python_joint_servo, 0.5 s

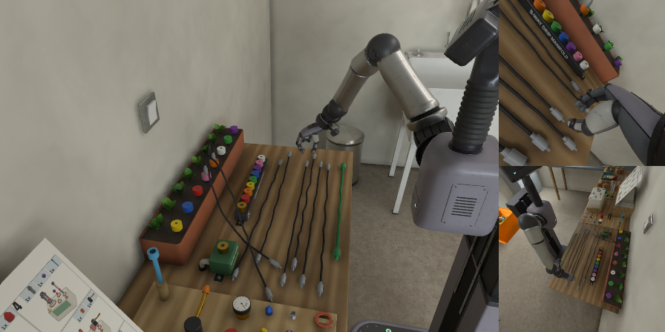R joints 146 23 -38 110 -89 29 54, 434 -408 61, 0 -1 -100, 100 1 0, 22, tips 13 22 105, 20 56 105, 6 56 105, -8 34 56. Torso joints 730. Base. Camera 325 809 808, 22 -80 -56, -97 -24 -5
arm.servo_j([2.544, 0.397, -0.667, 1.925, -1.550, 0.502, 0.943])
arm.gripper.move(0.022)
arm.move_thumb(0.013, 0.022, 0.105)
arm.move_index(0.020, 0.056, 0.105)
arm.move_middle(0.006, 0.056, 0.105)
arm.move_ring(-0.008, 0.034, 0.056)
torso.move(0.730)
base.move(0.000, 0.000, 0.000)

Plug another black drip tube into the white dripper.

arm.servo_j([2.486, 0.431, -0.595, 1.941, -1.358, 0.465, 0.751])
arm.move_middle(0.006, 0.056, 0.106)
